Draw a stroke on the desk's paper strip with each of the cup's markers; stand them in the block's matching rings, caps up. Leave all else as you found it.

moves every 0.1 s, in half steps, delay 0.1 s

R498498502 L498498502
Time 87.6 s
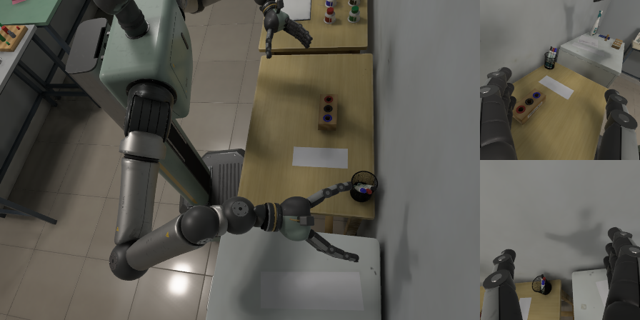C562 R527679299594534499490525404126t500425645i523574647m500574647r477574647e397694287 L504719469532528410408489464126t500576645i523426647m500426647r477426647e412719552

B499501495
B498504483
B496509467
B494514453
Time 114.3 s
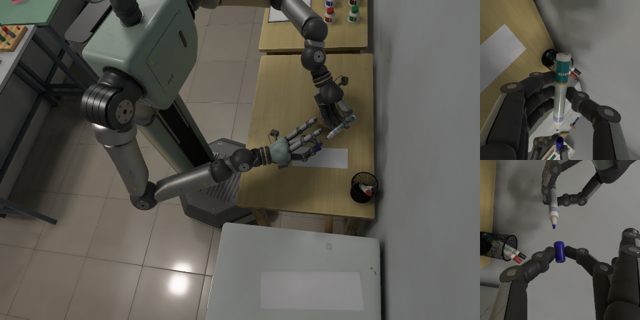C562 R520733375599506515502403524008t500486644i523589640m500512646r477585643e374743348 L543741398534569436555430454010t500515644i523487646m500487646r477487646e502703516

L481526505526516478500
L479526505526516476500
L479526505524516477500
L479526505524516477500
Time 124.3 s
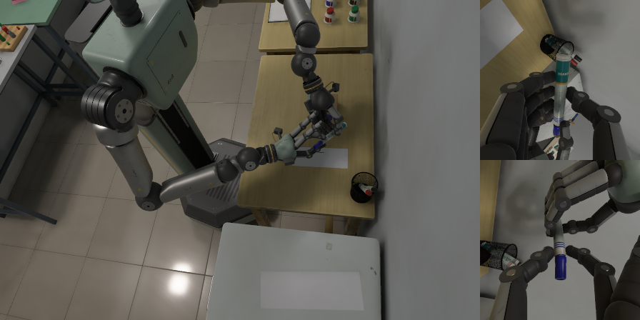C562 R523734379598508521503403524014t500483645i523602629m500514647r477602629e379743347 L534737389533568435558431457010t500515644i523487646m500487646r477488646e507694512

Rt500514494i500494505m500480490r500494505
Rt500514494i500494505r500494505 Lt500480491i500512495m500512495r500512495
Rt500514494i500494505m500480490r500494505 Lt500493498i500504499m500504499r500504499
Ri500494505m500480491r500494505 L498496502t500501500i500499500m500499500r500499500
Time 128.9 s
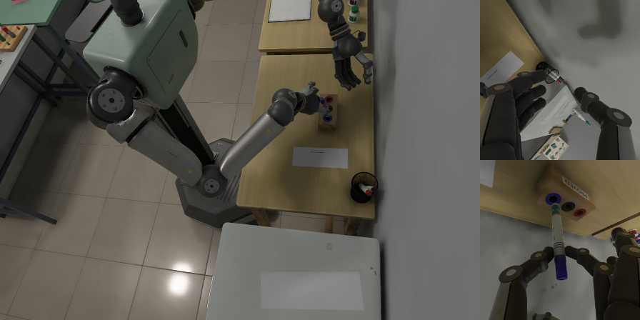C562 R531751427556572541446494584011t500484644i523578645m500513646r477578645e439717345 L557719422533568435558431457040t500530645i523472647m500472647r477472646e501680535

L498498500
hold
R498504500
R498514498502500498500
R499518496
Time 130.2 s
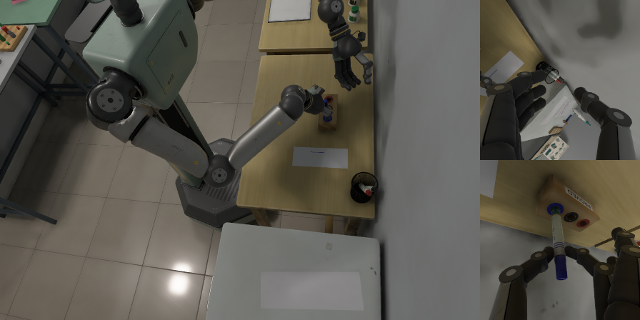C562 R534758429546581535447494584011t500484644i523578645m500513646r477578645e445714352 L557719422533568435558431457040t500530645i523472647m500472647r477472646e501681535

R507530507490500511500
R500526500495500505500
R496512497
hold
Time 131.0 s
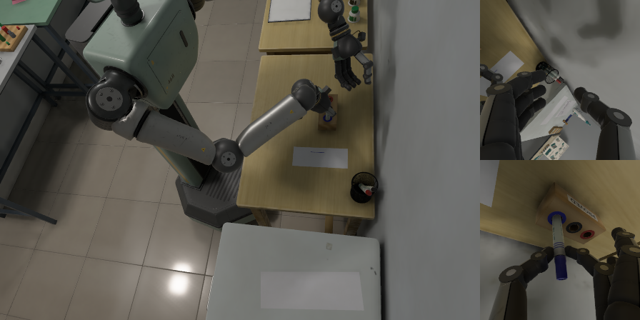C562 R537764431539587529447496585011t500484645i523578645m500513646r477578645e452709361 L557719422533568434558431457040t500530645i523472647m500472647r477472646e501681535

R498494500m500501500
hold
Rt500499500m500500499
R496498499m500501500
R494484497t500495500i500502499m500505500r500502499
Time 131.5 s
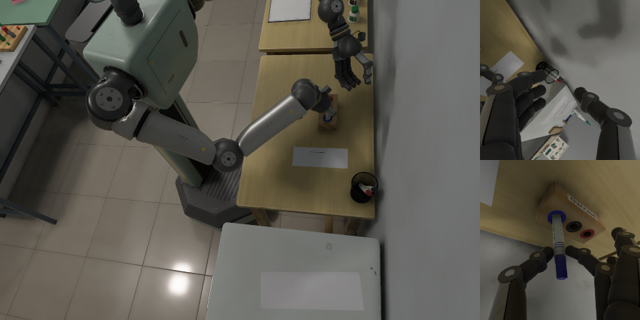C562 R537764431539587529447496585015t500482645i523578645m500515647r477578645e452709361 L557719422533568435558431457040t500530645i523472647m500472647r477472646e501681535

R489462492t500491500i500513493m500510500r500513493
R489440478504502499500t500489500i500517490m500512500r500515491
R494430459506506499500t500489500i500517489m500511500r500515491
R503442434510512500500t500493500i500512491r500512491e495472444
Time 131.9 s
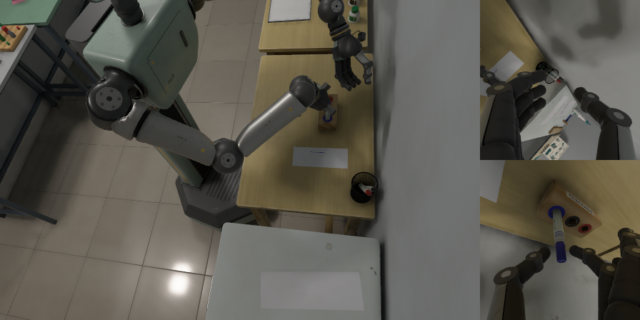C562 R535756429540587530447495585030t500475645i523588640m500523647r477588640e452707358 L557719422533568434558431457040t500530645i523472647m500472647r477472646e501681535

R510468410516518499500i500509493r500510492e477484427
R514492399518520499500i500506495r500505496
R514506397518520499500r500507494
R514510397519520497500r500504496
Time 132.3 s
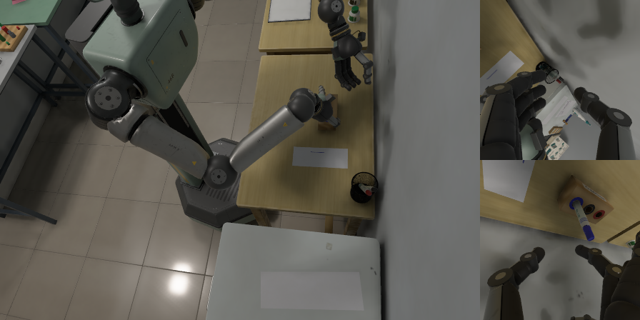C562 R538749411545583534458486590044t500469645i523601631m500530647r477598633e447705344 L557719422533568435558431457040t500530645i523472647m500472647r477472646e501680535

R514512397519520497500i500501499r500502498
R515512395519520497500
R515512395519520497500
R514514397519520497500
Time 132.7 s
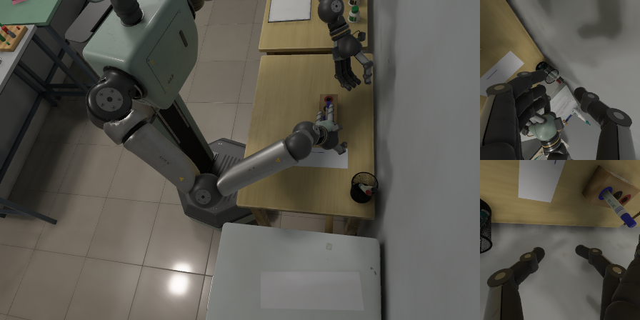C562 R542751389551577538471474592044t500468645i523602629m500530647r477602630e437709333 L557719422533568435558431457040t500530645i523472647m500472647r477472646e501680535

R514512397519520497500
R514512397519520497500
R515510395519522497500
R514512397517522497500
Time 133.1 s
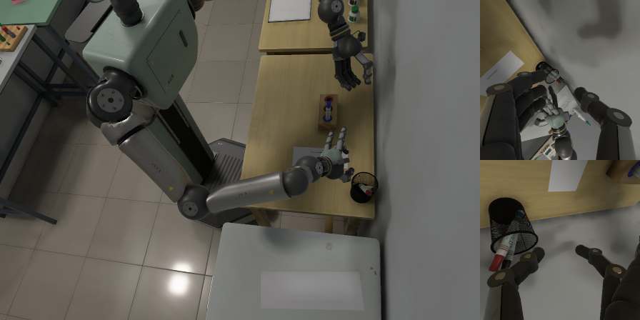C562 R545754366559570540484461591044t500468645i523602629m500530647r477602629e429710327 L557719422533568435558431457040t500530645i523472647m500472647r477472646e501680535

R513512403517520497500e494504497
R511510417514516498500
R508508435512514498500
R506500461507508497500
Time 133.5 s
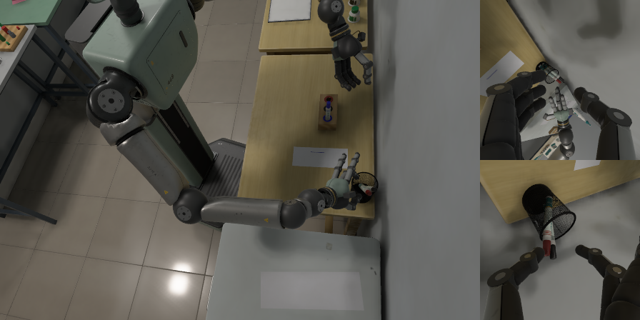C562 R549757345565564540497450586044t500468645i523602629m500530647r477602629e427710325 L557719422533568435558431457040t500530645i523472647m500472647r477472646e501680535

R501500482502504498500
R498496498500502500500
hold
hold
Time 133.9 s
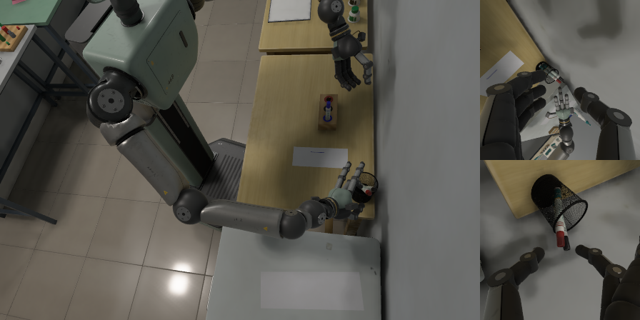C562 R550757340568562539500447585044t500468645i523602629m500530647r477602629e427710324 L557719422533568435558431457040t500530645i523472647m500472647r477472646e501680535

hold
R505504505t500502500m500498500
R513512510t500505500m500495500
R520518515m500495500
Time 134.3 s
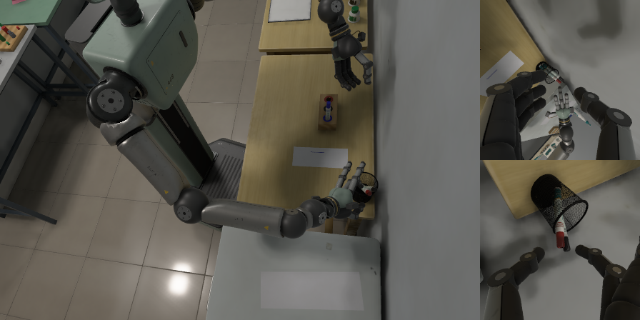C562 R551758340568562539500447585043t500469645i523602629m500529647r477602629e428710325 L557719422533568435558431457040t500530645i523472647m500472647r477472646e501680535

R525522518t500505500m500495500
R524520514t500505500m500495500
R517514511t500505500m500495500
R507508507t500505500m500495500
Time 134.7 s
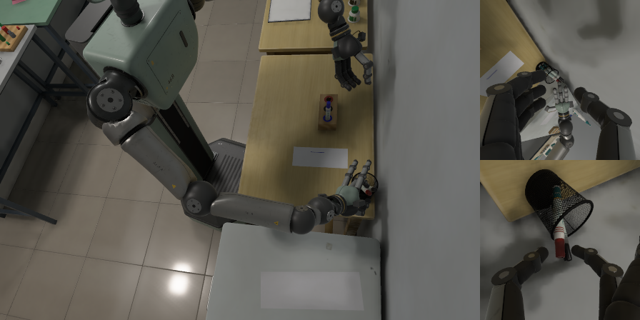C562 R556763344568562539500447585031t500475645i523602629m500523647r477602629e434708329 L557719422533568435558431457040t500530645i523472647m500472647r477472646e501680535

R502502502t500505500m500495500
Rt500505500m500495500
Rt500505500m500495500
Rt500505500m500495500
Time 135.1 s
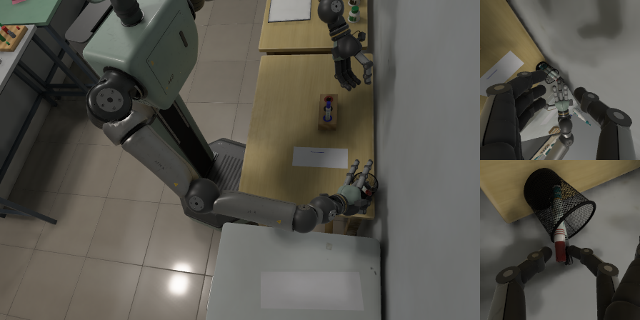C562 R557764344568562539500447585020t500480645i523602629m500517647r477602629e435708331 L557719422533568435558431457040t500530645i523472647m500472647r477472646e501680535

Rt500505500m500495500
Rt500505500m500495500
Rt500503500m500499500
R496494499t500504498i500499501m500493497r500499501
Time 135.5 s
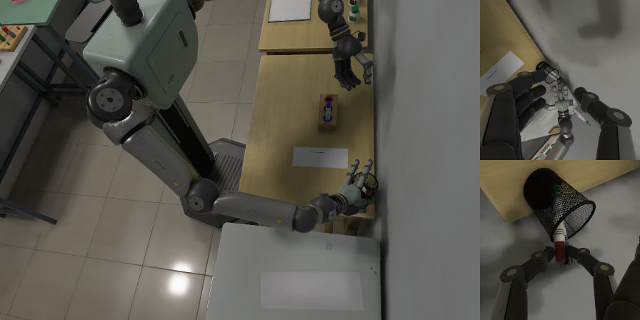C562 R557764344568562539500447585012t500484645i523602629m500514647r477602629e435708331 L557719422533568435558431457040t500530645i523472647m500472647r477472646e501680535

R497472493t500509496i500495504m500484493r500495504
R496448485t500514493i500494505m500476488r500494505
R497426479t500516493i500494505m500475487r500494505
R496416477t500516493i500494505m500475487r500494505 L494498499
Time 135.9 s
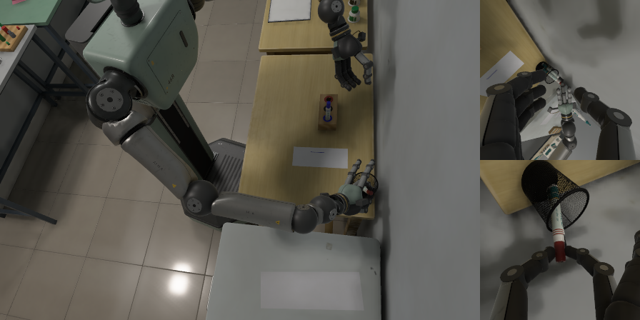C562 R557757342568562539500447585009t500486644i523598633m500513646r477598633e435707329 L557719422533568435558431457040t500530645i523472647m500472647r477472646e501680535

R493410479502502498500i500494505r500494505 L487500490
R484422485507506497500i500493505r500493505 L479504478
R469450505514512490500i500493504r500494504 L469508467502500498500
R452478523521520485500 L462508458
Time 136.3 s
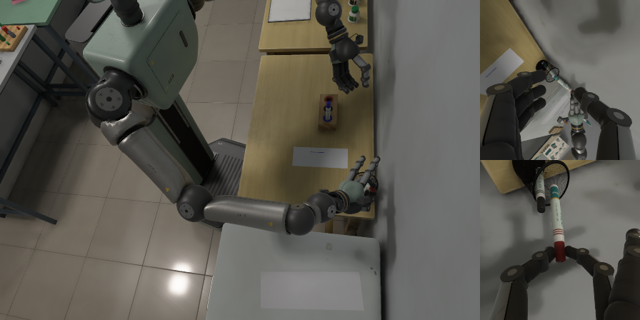C562 R555739338570560539502444583009t500486644i523591639m500512646r477591639e433702324 L554720419533568435558431457040t500530645i523472647m500472647r477472646e502681534

R444494532525522484500i500494503r500497502 L457508451501498496500e516510466
R444492532527524482500i500493504r500496502 L454510448501498496500e518506462
R446494534527524482500 L456512448502500498500e519512456
R448494534525522482500i500494503 L456512448502500498500
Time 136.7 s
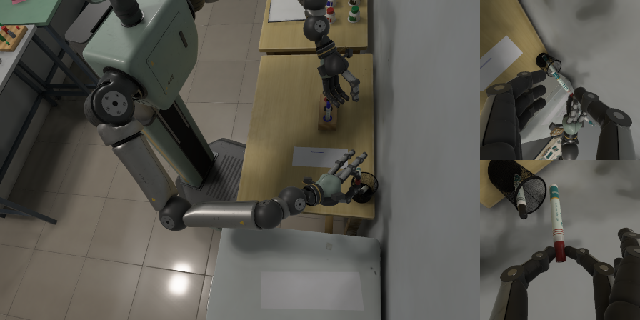C562 R544737345583544535508430571009t500486644i523583643m500512646r477586642e413719323 L545722408535568436557430457040t500530645i523472647m500472647r477472646e505683527

R448494532525524482500r500497502 L454512448
R446494532525524484500 L453512450503500496500
R446494534525524484500 L454512448
R448492534525524482500i500499500r500499500 L455510450502498498500
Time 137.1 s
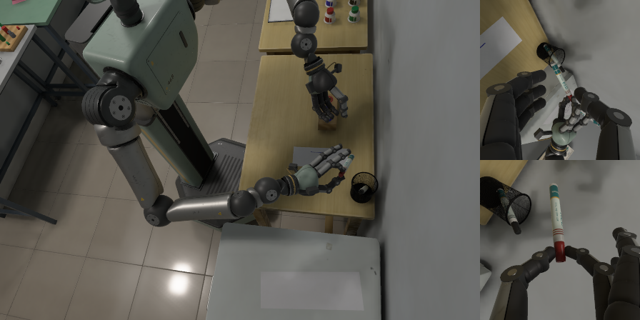C562 R533736351593527526509417555009t500486644i523579645m500512646r477583644e394732331 L536725397536569437556430455040t500530645i523472647m500472647r477472646e508686517

R448494536525524482500r500501499 L459510455500498498500
R448492534525524482500 L464508460
R450492533523524483500r500498500 L473506469500500498500
R453494531523524483500 L481504479502500498500
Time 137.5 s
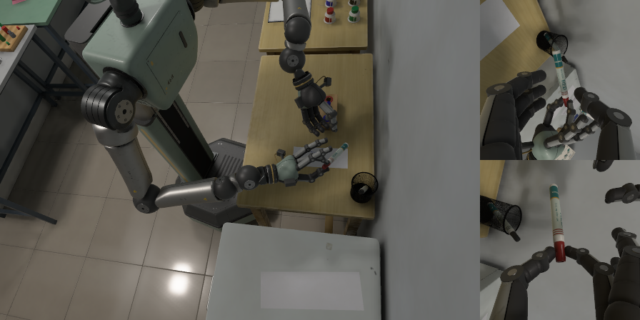C562 R522734358599511512506407537009t500486644i523578645m500512646r477583643e378742345 L527728387537569438556430456040t500530645i523472647m500472647r477472646e510689506

R461494526518518487500r500497501 L489502490
R471496520514514490500r500497501
R484496510
hold
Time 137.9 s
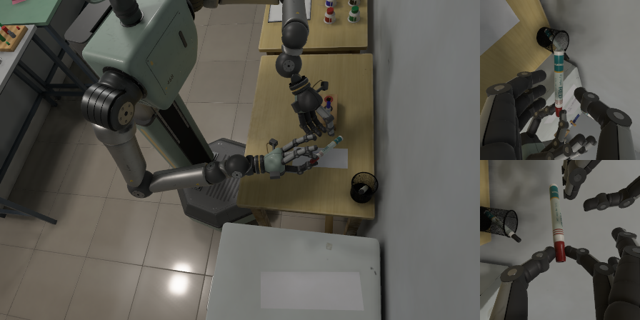C562 R515733363600502500502403524009t500486644i523578645m500512646r477579644e367747361 L526728385538569438555430455040t500530645i523472647m500472647r477472646e511689502

hold
hold
hold
hold
L499508494497498504500t500497500i500504500m500504500r500503500
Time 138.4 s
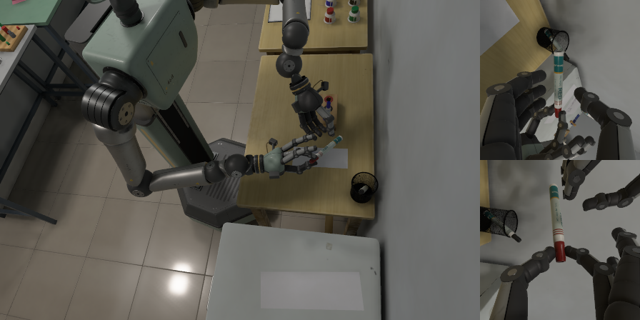C562 R515733363600502500502403524009t500486644i523578645m500512646r477578645e367747362 L526728385538569438555430455040t500530645i523472647m500472647r477472646e511690502

L502518486495496507500t500495500i500506500m500506500r500505500
L505528479493498507500
L508530475495498505500t500495500i500506500m500506500r500505500
L508526477t500495500i500506500m500506500r500505500
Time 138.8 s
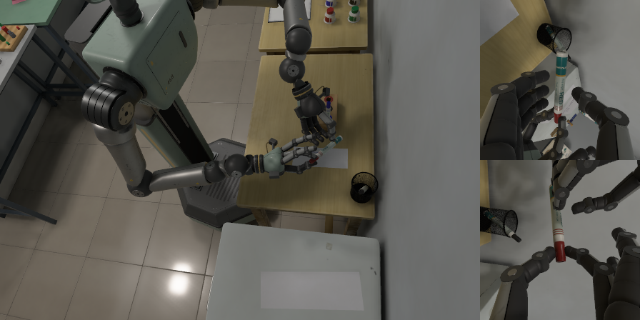C562 R515733363600502500502403524009t500486644i523578645m500512646r477578645e367747362 L527733381536569437559431459031t500526645i523477647m500477647r477477646e510692501

L507516483498500500500t500495500i500506500m500506500r500505500
L504508490t500495500i500506500m500506500r500505500
L501504496t500495500i500506500m500506500r500505500
Lt500495500i500506500m500506500r500505500
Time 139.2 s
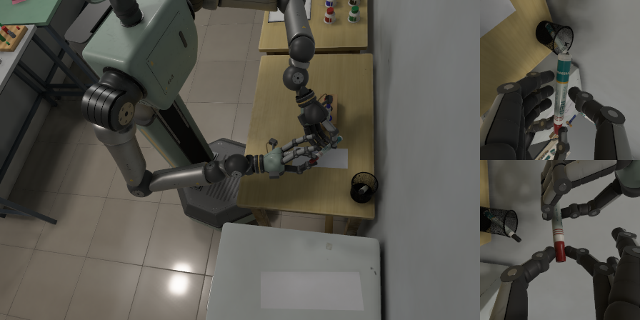C562 R515733363600502500502403524009t500486644i523578645m500512646r477578645e367747362 L529737378536568436560431459019t500520645i523484647m500484647r477482646e509695499

Lt500495500i500506500m500506500r500505500
Lt500501500i500501499m500501499r500505500
Lt500501500r500505500
Lt500498499i500503499m500502499r500500499
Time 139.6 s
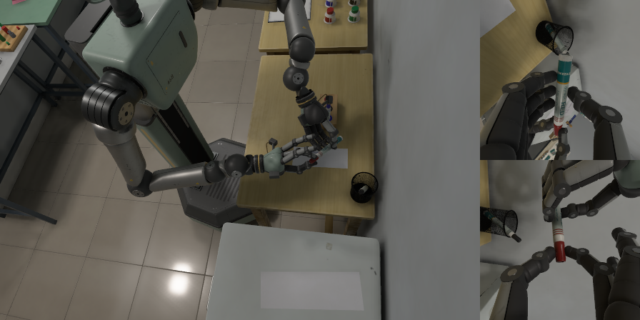C562 R515733363600502500502403524009t500486644i523578645m500512646r477578645e367747362 L529737378536568436560431459014t500519645i523487647m500487647r477487647e509695499

Lt500486495i500508498m500508498r500504498
Lt500475488i500514495m500514495r500510495
Lt500469484i500517493m500517493r500515494
Rt500519491m500471484r500501500
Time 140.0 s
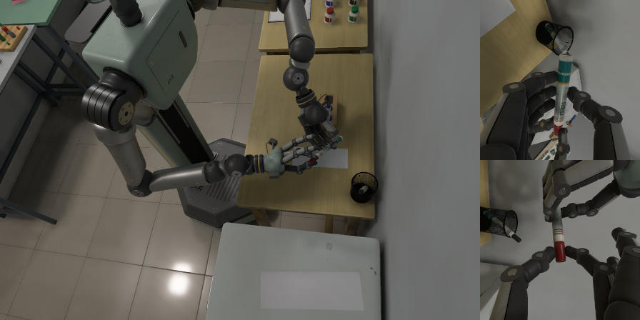C562 R515733363600502500502403524009t500486644i523578645m500512646r477578645e367747362 L529737378536568436560431459011t500518645i523489647m500489647r477488646e509695499

Rt500526485i500501500m500461474
Rt500527484m500460472 L501498504
Rt500527484m500459472r500499500 L505500507i500517492
Rt500527485i500499500 L510502512
L514504514
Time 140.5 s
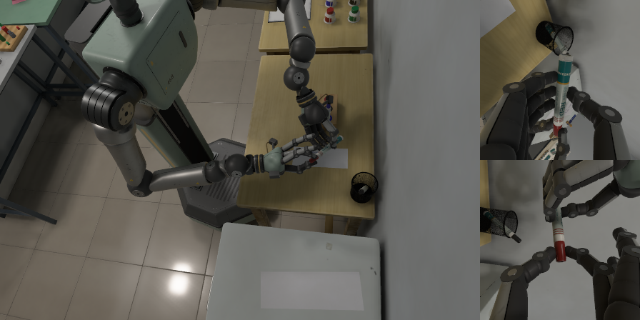C562 R515733363600502500502403524008t500487644i523579645m500512646r477578645e367747362 L529737378535568436560431459010t500517644i523489647m500489647r477488646e509695499

L516504517
L519504519
Rt500524487m500462475r500500501 L514502516
Rt500519491i500497501m500469483r500498502 L523506524
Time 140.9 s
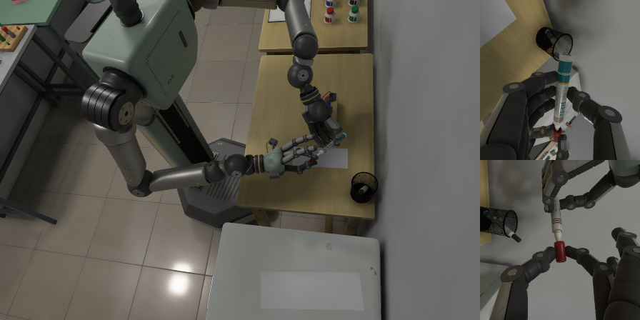C562 R515733363600502500502403524008t500487644i523578645m500512646r477578645e367747362 L533738381536568436560431459010t500517644i523489647m500489647r477488646e509695502

Rt500513495i500496502m500477489r500496502 L531514533503502496500
Rt500512495i500498501m500479490r500497501 L517522531512506490500
Ri500501500r500499500 L498528526519510481500
Rr500502499 L485530518524512476500m500517492
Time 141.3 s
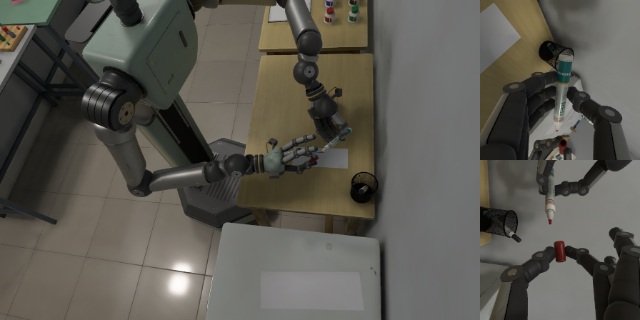C562 R515733363600502500502403524009t500486644i523575646m500513646r477575646e367747362 L537742387537570439555430454010t500517644i523489647m500489647r477488646e508695507

L481530515524512476500
L479530515524514476500
L481532517526514476500
L483532518526512476500
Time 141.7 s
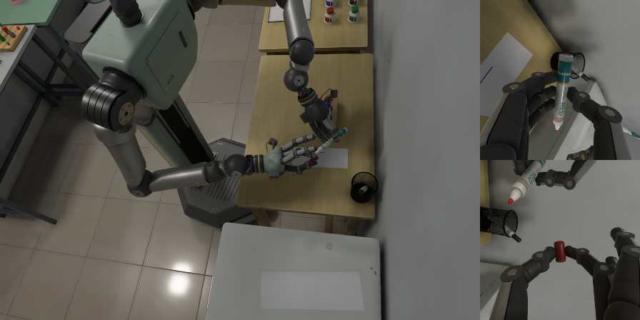C562 R515733363600502500502403524009t500486644i523576646m500513646r477576646e367747362 L534750391545572448536432436010t500517644i523489647m500489646r477488646e508695505

L481532517524512476500
L481532517524512476500
L481530517524512476500
L481532517524514476500
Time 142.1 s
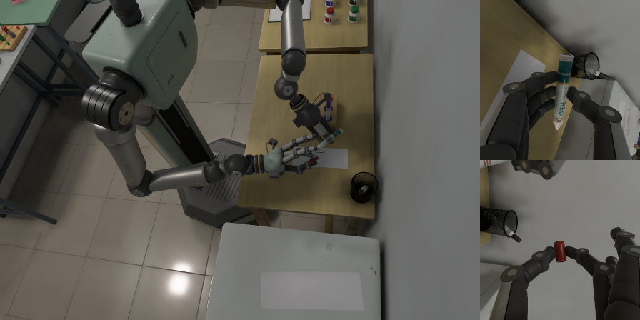C562 R515733363600502500502403524009t500486644i523576646m500513646r477576646e367747362 L530757395554572457518440422010t500517644i523489647m500489646r477488646e509696502

L481532517524514476500
L483532518526512476500
L483532518526512476500
L483534516524512476500
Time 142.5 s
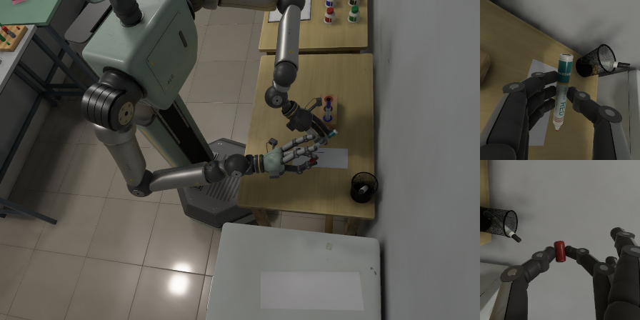C562 R515733363600502500502403524009t500486644i523576646m500513646r477576646e367747362 L527764399563569465499455411010t500517644i523489647m500489646r477488646e509696499

L483534516522512479500
L488538510514508486500
L493540507507504493500
L497526504
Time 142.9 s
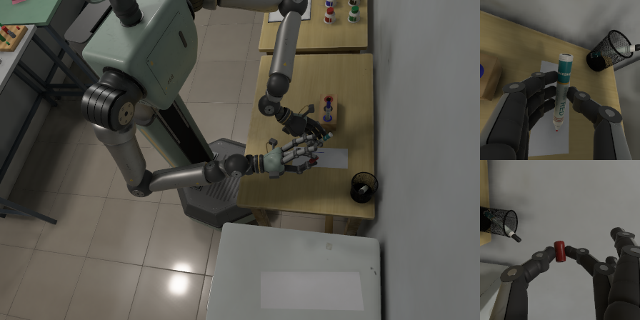C562 R515733363600502500502403524009t500486644i523576646m500513646r477576646e367747362 L524773401570565469487468406010t500517644i523489647m500489646r477488646e510694492

hold
L498498502500500500500
hold
Lt500472486m500518492
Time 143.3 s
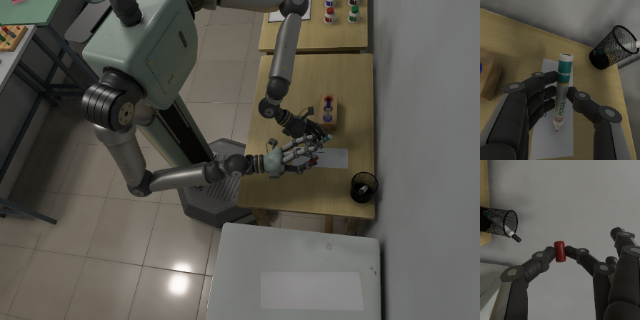C562 R515733363600502500502403524009t500486644i523576646m500513646r477576646e367747362 L524775402570564469487469406010t500517644i523489647m500489646r477488646e511692489

hold
L502508500
L507522497
L517524495
L527518494
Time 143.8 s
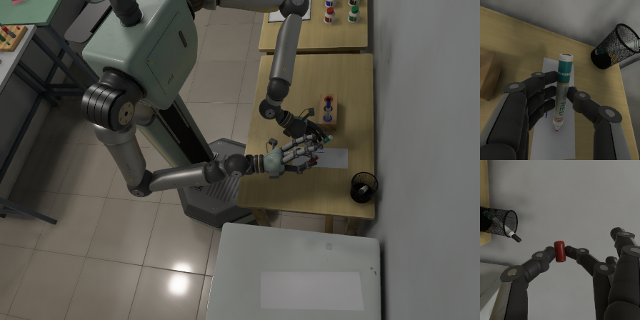C562 R515733363600502500502403524009t500486644i523576646m500513646r477576646e367747362 L525778401570564469487469406010t500517645i523489646m500489646r477488646e511691487

L537510496
L543504497
L547500495
L548498493i500518491r500512495
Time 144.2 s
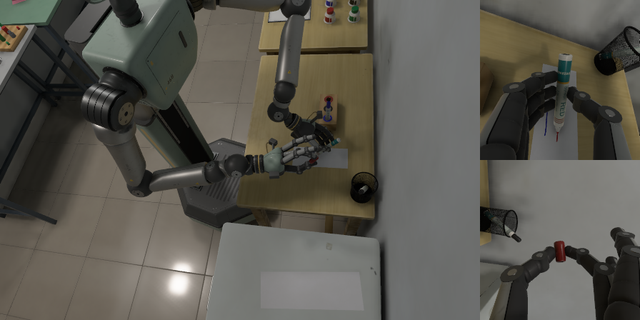C562 R515733363600502500502403524009t500486644i523576646m500513646r477576646e367747362 L532781400570565469487469406010t500517645i523489647m500489646r477489646e512688485

L545500495
L545498495
L545494495
L543488495
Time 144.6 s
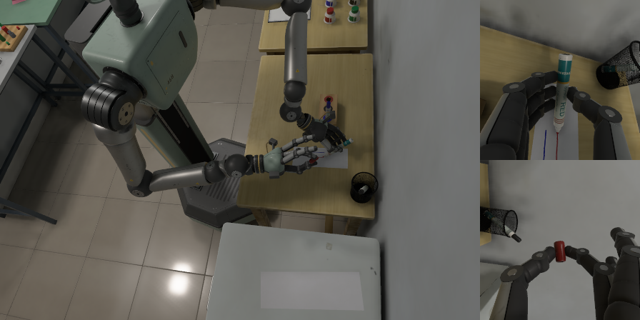C562 R515733363600502500502403524009t500486644i523576646m500513646r477576646e367747362 L543781398570565469487469406010t500517645i523489647m500489646r477489646e513685484

L532468493498498502500
L513440492491494507500
L498428489484492514500
L488434488478490521500
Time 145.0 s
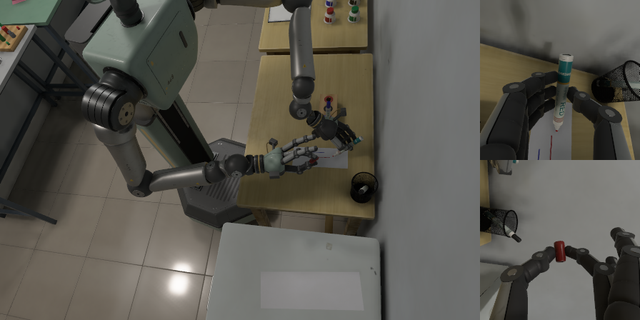C562 R515733363600502500502403524009t500486644i523576646m500513646r477576646e367747362 L550774397569565468489466407010t500517645i523490646m500489646r477488646e514681485

L484444485476488524500
L482448483474488524500
L483448481474488524500
L484448483474488524500
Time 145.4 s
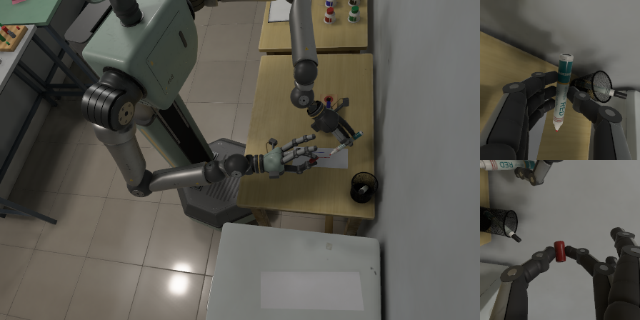C562 R515733363600502500502403524009t500486644i523576646m500513646r477576646e367747362 L547761393560570461504449414010t500517645i523490646m500489646r477488646e514679493

L482448483474488524500
L482448485474488524500
L482448483474488524500
L482448483474488522500
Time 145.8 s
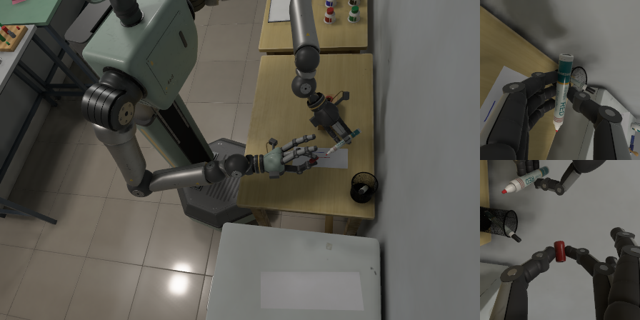C562 R515733363600502500502403524009t500486644i523576646m500513646r477576646e367747362 L544750389551572452522436427010t500517645i523490646m500489646r477488646e514678498

L482448483474488522500
L484450485476488523500
L479458482481490519500
L471472477486494512500
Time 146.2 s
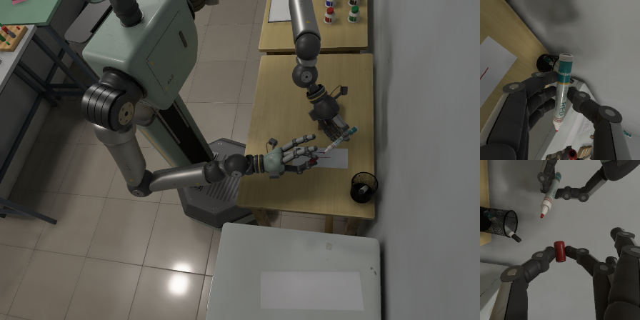C562 R515733363600502500502403524009t500486644i523576646m500513646r477576646e367747362 L540739386543570443540429442010t500517645i523490646m500489646r477488646e514678502

L473486479493498507500m500519491
L485492490
hold
hold
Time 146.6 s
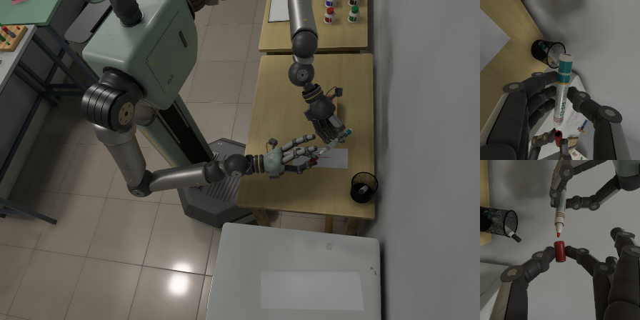C562 R515733363600502500502403524009t500486644i523576646m500513646r477576646e367747362 L536735382540569440546428448010t500517645i523490646m500489646r477488646e514678500

hold
hold
L487500492
L477500482
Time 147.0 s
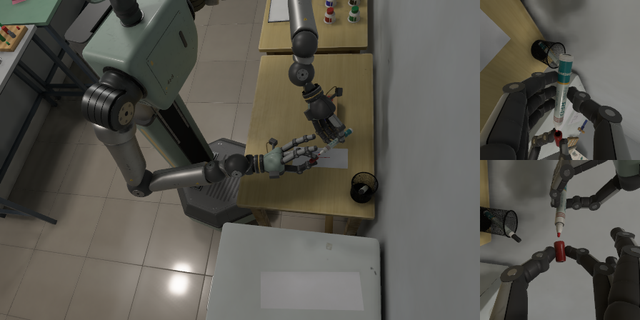C562 R515733363600502500502403524009t500486644i523576646m500513646r477576646e367747362 L536735382540569440546428448010t500517645i523490646m500489646r477488646e514678500

L475498482
L482496489
L491494494
L496492497
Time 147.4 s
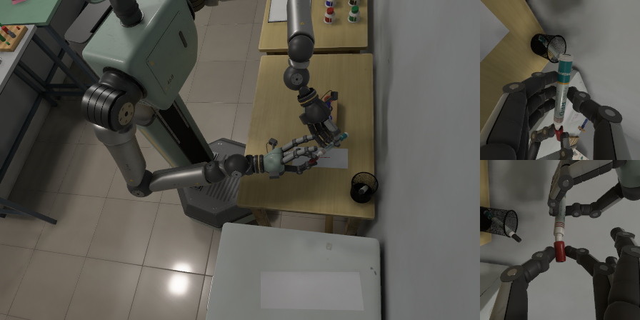C562 R515733363600502500502403524009t500486644i523576646m500512646r477576646e367747362 L532735378540569440546428448010t500517645i523490646m500489646r477488646e514678496

L496496497497496506500
L492504499492492511500
L488512500487490516500
L486516502485488520500
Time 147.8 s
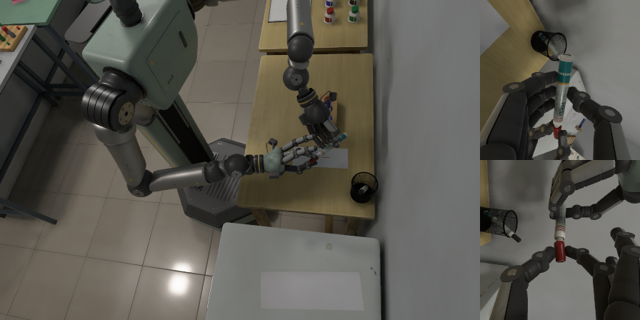C562 R515733363600502500502403524009t500486644i523576646m500512646r477576646e367747362 L531735378539569440551429451010t500517645i523490646m500489646r477488646e514679496

L489510502490492515500
L495502503495498505500
hold
L496498499500500500500
